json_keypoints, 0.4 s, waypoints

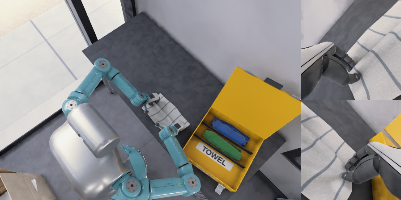R 497 -114 17, 1 0 -100, 100 2 1, 11, tips 16 32 125, 21 57 126, 5 59 126. L 500 120 15, 0 1 -100, -100 4 0, 15, tips 15 -29 124, 21 -61 125, 4 -57 125. Base. Camera 191 -317 1339, 21 33 -92, 78 -62 -4
{"right": {"points": [496.7, -114.0, 136.6, 481.8, -113.9, 16.5, 512.8, -113.3, 16.7], "thumb": [15.8, 31.8, 125.2], "index": [20.9, 56.8, 125.5], "middle": [4.6, 58.7, 125.9]}, "left": {"points": [499.0, 119.3, 135.5, 482.3, 120.8, 15.4, 516.9, 119.5, 15.6], "thumb": [14.6, -29.3, 124.1], "index": [20.7, -60.8, 125.3], "middle": [4.3, -56.9, 125.4]}, "base": [0.0, 0.0, 0.000]}

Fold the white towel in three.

{"right": {"points": [491.5, -114.1, 133.3, 481.8, -114.2, 13.3, 501.8, -113.8, 13.4], "thumb": [15.0, 40.0, 124.7], "index": [21.0, 48.8, 125.5], "middle": [4.6, 51.4, 125.6]}, "left": {"points": [494.1, 119.9, 131.6, 484.3, 121.2, 11.6, 504.3, 120.5, 11.6], "thumb": [14.7, -35.0, 124.3], "index": [20.8, -53.5, 125.7], "middle": [4.3, -49.8, 125.6]}, "base": [0.0, -0.2, 0.000]}
